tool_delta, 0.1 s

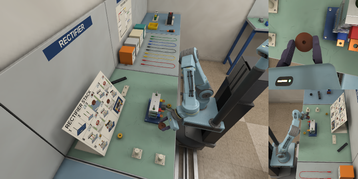R 149 727 415, -70 71 -3, -5 0 100, 44. Base. Camera 1684, -2 73 69, 100 3 0

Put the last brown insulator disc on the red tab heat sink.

R530528463494500506491 B500500500
